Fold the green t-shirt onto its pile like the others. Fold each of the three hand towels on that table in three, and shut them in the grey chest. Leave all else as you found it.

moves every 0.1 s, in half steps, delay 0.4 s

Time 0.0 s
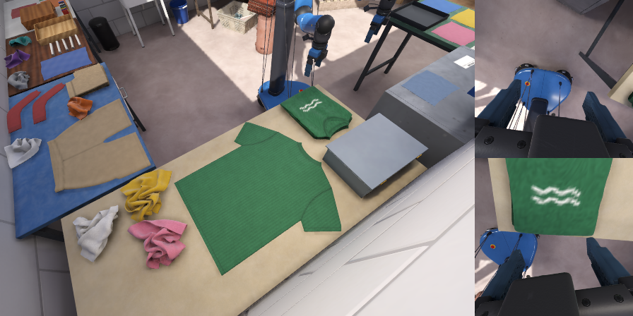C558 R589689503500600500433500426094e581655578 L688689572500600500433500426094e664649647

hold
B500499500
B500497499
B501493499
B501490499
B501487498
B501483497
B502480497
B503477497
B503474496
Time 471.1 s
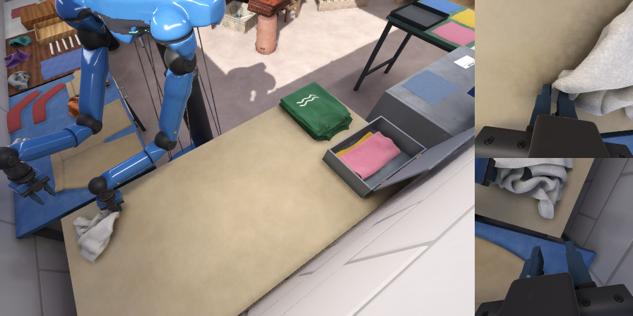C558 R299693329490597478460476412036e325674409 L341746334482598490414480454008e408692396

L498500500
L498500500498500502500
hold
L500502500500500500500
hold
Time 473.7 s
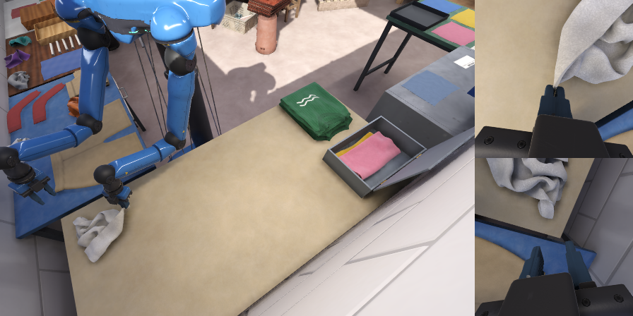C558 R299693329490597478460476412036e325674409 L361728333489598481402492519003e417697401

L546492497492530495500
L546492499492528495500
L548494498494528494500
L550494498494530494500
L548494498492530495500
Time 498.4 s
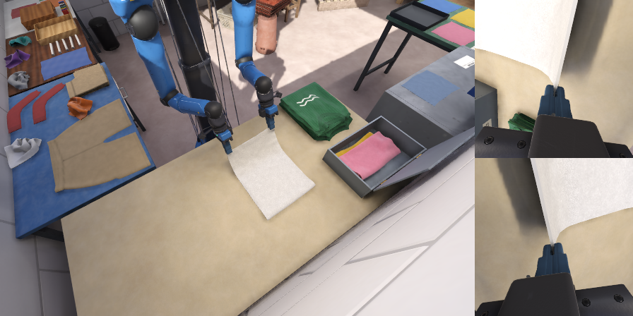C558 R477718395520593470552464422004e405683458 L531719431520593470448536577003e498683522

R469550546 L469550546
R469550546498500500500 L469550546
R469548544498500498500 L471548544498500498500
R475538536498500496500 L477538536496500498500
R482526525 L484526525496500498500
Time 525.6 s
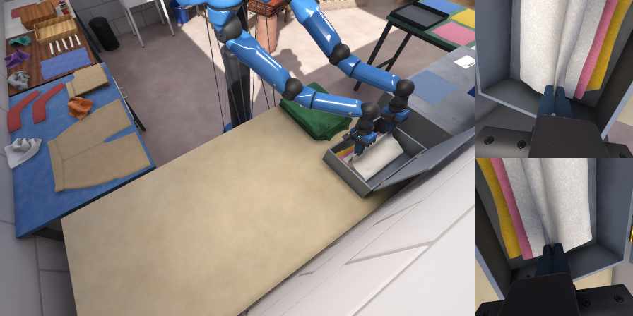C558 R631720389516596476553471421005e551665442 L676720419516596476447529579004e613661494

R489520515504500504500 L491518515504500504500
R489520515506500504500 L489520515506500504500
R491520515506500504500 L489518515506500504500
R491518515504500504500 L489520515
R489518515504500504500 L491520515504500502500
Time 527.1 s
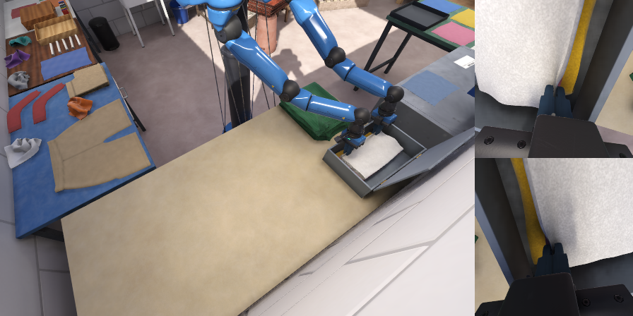C558 R625733399510598485555483418005e548670444 L669733429510598485445518582004e611667497

R500498500500500500508 L500500500500500500508
hold
R498500500 L500498502
hold
hold
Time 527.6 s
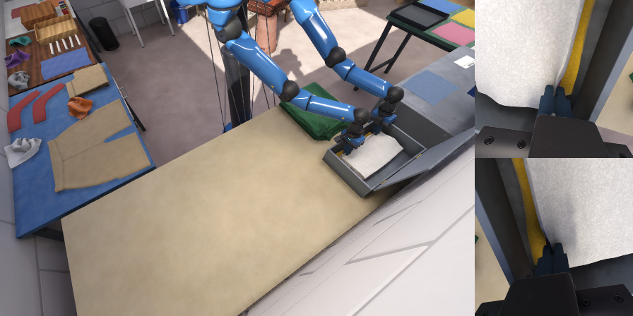C558 R625733399510598485555482418006e548670444 L669733429509598485445517582004e611667497

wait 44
R500500500500500500508 L500500500500500498508
R500498502 L498498500
L498496502500500500500
R498496502
R498494500 L500496500
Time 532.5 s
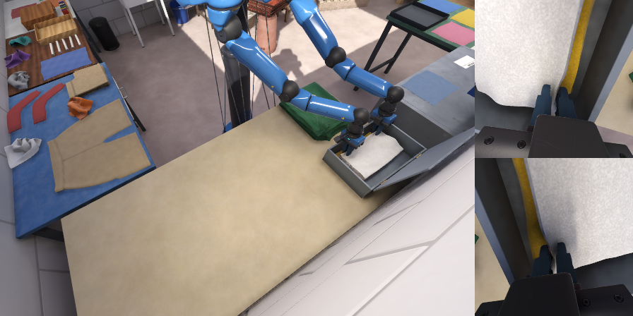C558 R624733399510598485555483418013e548670444 L669733429509599486445517582012e611667497

R500490500 L498490500
R500486500 L498486502
R498480502 L498480502
R498474502 L500474502
R500472502 L498472502
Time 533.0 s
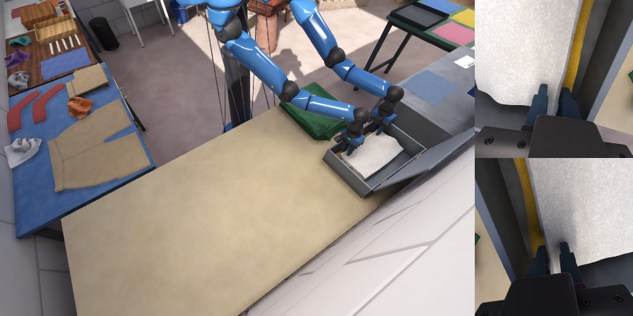C558 R624732399509598485555483418021e548670444 L669732429510598486445517582020e611668497

R500472502 L498472500
R498472500 L500472500
R498472500 L500472500
R500478500 L500478500
R502484500 L500482500
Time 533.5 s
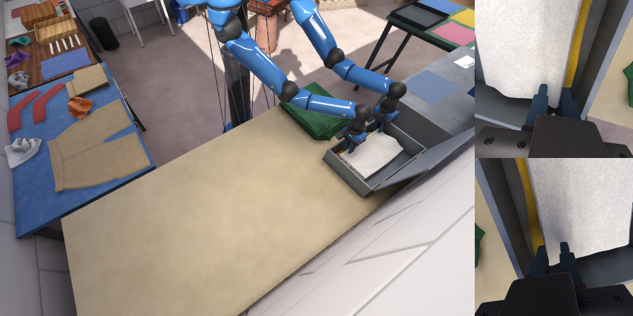C558 R624727399510598485555482418021e548671445 L669727429510598486445517582020e610669498

R500492500
hold
hold
hold
R500484496496500498500 L498484502496500498503
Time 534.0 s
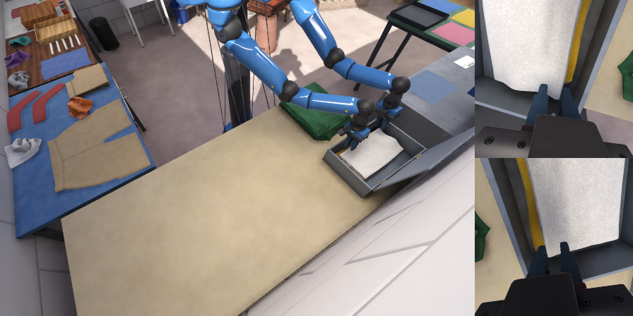C558 R624720399510598485555482418021e548670444 L669720429510598485445517582020e610668497

R499468490492500495505 L496468504492500495508
R499450486489500491500 L493454509487500491500
R498440480485500489509 L489446513485500489506
R502434476483500489500 L487448515483500489500
R504436476483500489504 L487456517483500489505
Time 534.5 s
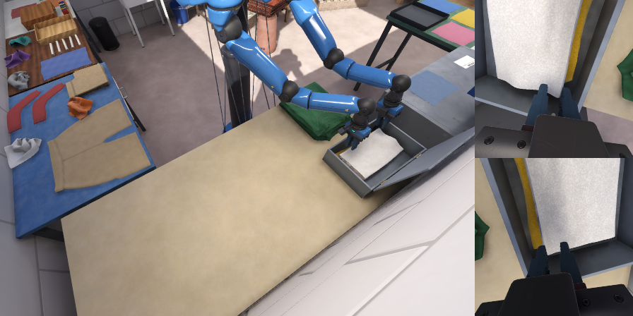C558 R624717398511598482554479419021e547671445 L669717430512598483446521581028e609671499

R504436472481500487500 L486464521485500491500
R504438470479500486503 L484470525487500493505
R505436465477500486500 L480476530489500493500
R505434463477500486504 L478480534491500493505
R507436463477500486500 L479482536492500495500
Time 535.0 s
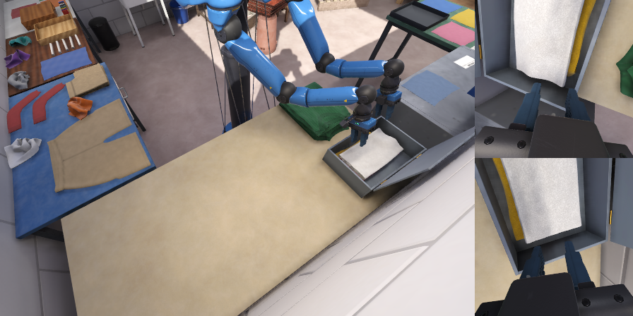C558 R625702392521593469552463423034e546673445 L666705433521593469448537577039e604680505

R509438461477500484503 L479482538490500495505
R511440459477500484500 L481486538489500493500
R513442459479500486500 L480488534489500493504
R515444459481500487500 L482488529492500495500
R515446459481500487500 L484490529494500496503
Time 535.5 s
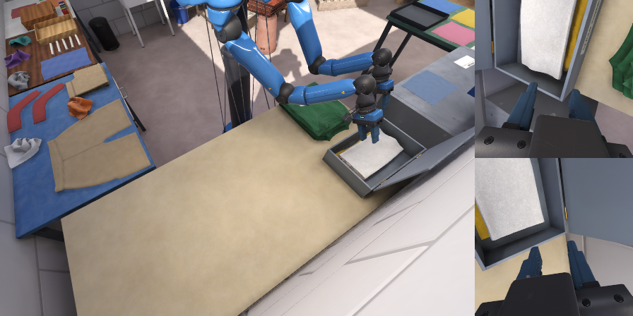C558 R627684382533581451545441433044e545674445 L660699442527588460451548573053e598689514

R517450457483500487500 L486490527494500496500
R521450456483500489500 L486492525494500494504
R523450454483500489500 L486492525494500494500
R524454452483500489500 L486492525492500497503
R526454450483500489500 L488494523492500497500
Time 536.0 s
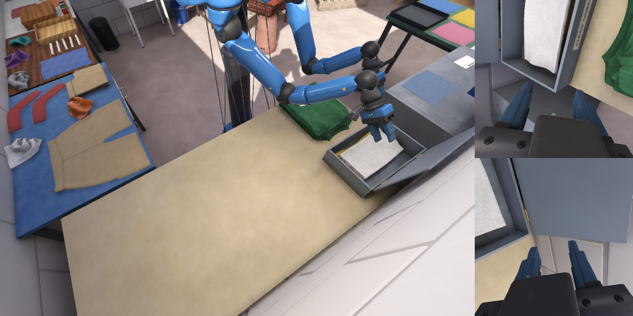C558 R631668370543564436535423447044e546671442 L655695452532582452454557568061e591696524

R526458450485500489500 L490496521494500494500
R521466458487500491500 L493496517496500496500
R516476471491500493500 L495498512496500498500
R509488485
R502496496498500498500 L498500502500500500503
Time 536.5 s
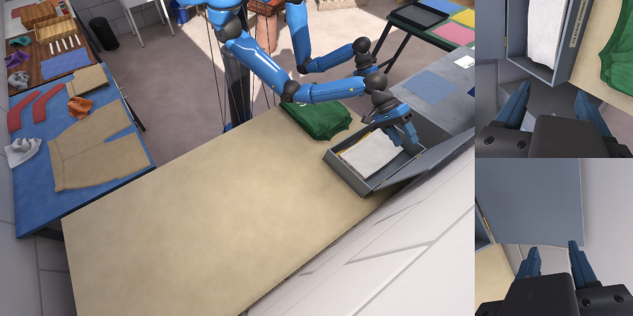C558 R638655356548549427527413460044e549663436 L652693458536577447457564564068e586700530

hold
hold
hold
hold
hold
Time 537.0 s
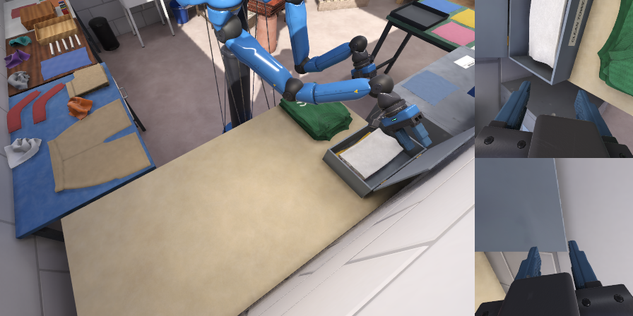C558 R640652352550544425524410463044e550660435 L651693460536576446458565563068e584701532

R504500496
R507498487 L500498500
R510494479
R514494475
R514494473
R514494473
R512494479
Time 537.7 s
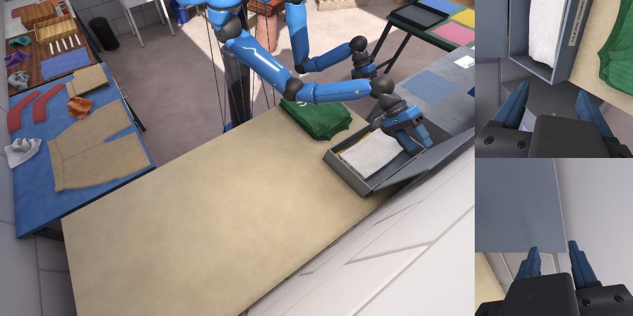C558 R641652350550544425524410463044e551657433 L651693460536576446458565563071e584701532

R507496485
R501496492
R500498498
hold
hold
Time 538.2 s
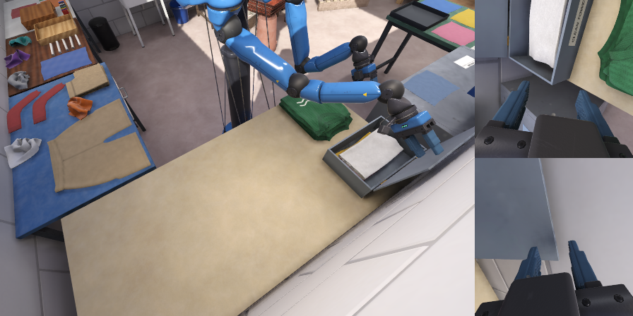C558 R645650343550544425524410463044e553649430 L651693460536576446458565563071e584701532

R500500500
R502504498500500500504
R504508494
R504510494502500502506
R504510494
R504510494
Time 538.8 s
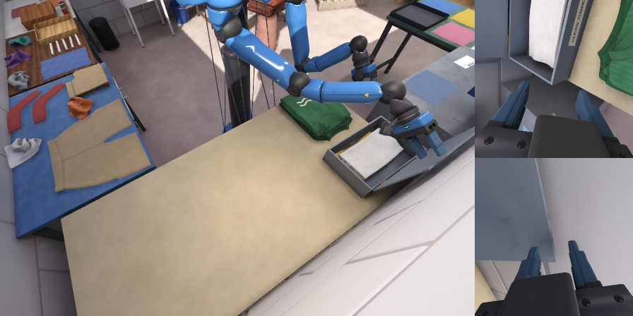C558 R645651343550544425524410463044e553649430 L651693460536576446458565563071e584701532

R504510494
R504510496502500502500
R504512496
R504510496
R502512496502500500500
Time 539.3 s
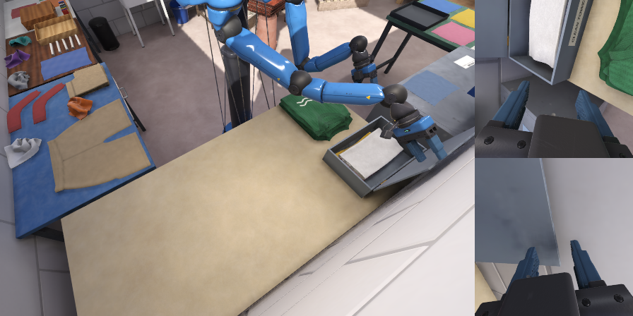C558 R647654341550545426525411463050e554646429 L651693460536576446458565563071e584701532

R502512498
R500512498
R500512500
R500510500
R500506502
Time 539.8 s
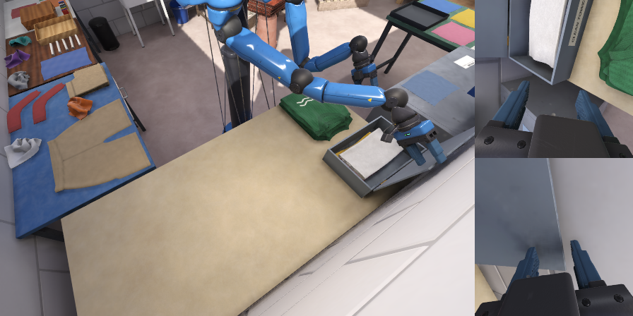C558 R648657339549547427526412461050e554643428 L651693460536576446458565563071e584701532

hold
R500502502
R500502500
hold
hold
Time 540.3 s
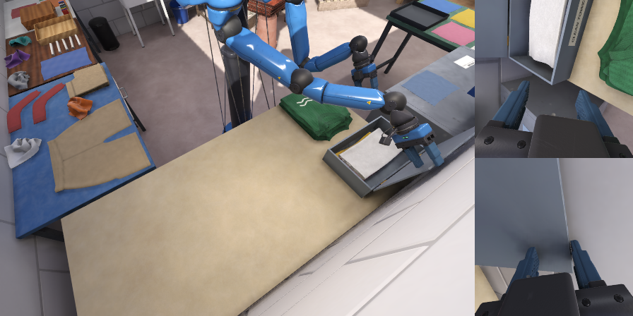C558 R648659339549547427526412461050e554644428 L651693460536576446458565563071e584701532

R498502502
R496502506
R495500508
R493500511
R493500511
R491500513
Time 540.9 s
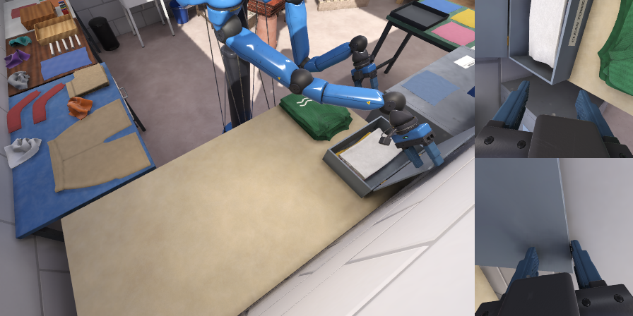C558 R647659339549546426525411461050e554645428 L651693460536576446458565563071e584701532

R489500517
R485500519
R486500521
R484500521
R484500523
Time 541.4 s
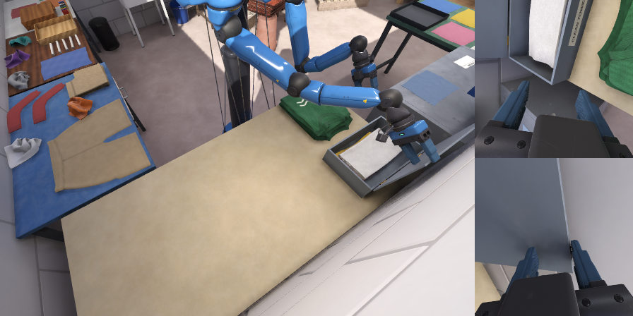C558 R645659343549546426525411461050e553651430 L651693460536576446458565563071e584701532

R484502523
R484502523
R484502521
R485502519
R487502517
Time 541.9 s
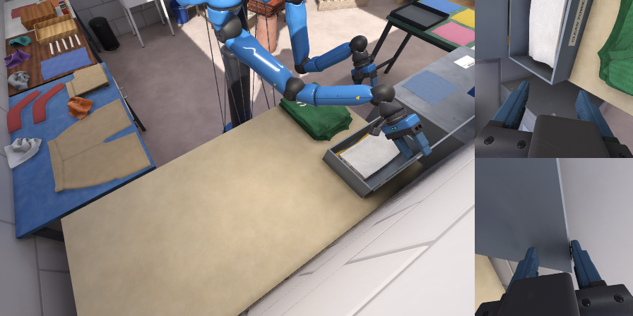C558 R641658349549546426525411461050e550660434 L651693460536576446458565563071e584701532

R489500515
R491500513
R495500508
hold
hold
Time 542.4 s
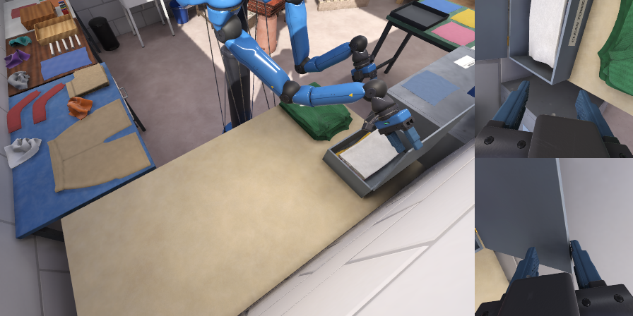C558 R637659355549547427526412461050e548665437 L651693460536576446458565563071e584701532

hold
R495498508
R487498517
R484500525
R482500527
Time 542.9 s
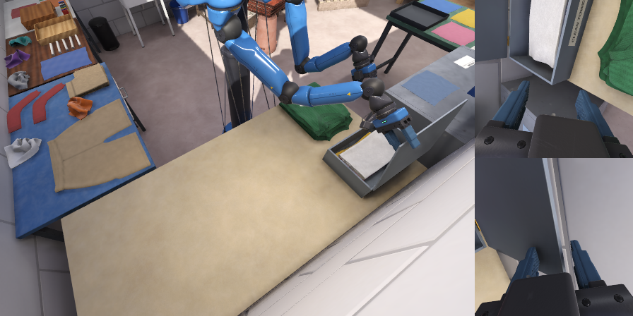C558 R637659356549547427526412461050e547666437 L651693460536576446458565563071e584701532

R478502532
R476506534
R475510536
R475512538
R475514538500500502500
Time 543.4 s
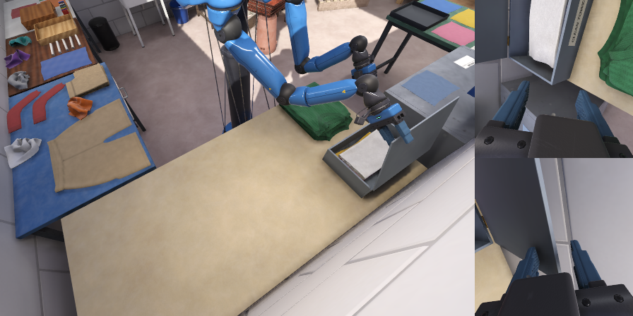C558 R633659361549547427526412461050e545671440 L651693460536576446458565563071e584701532

R475516538502500502500
R475520536
R476522534
R476524534502500502500
R476526534
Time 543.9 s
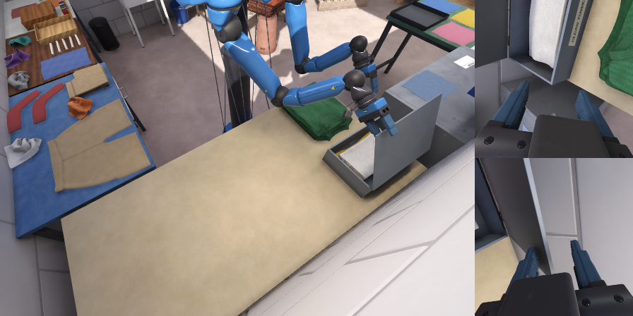C558 R625663373549548427527412460050e539681447 L651693460536576446458565563071e584701532

R478528534502500502500
R478530532
R480532530502500502500
R480534530
R480536528504500504500
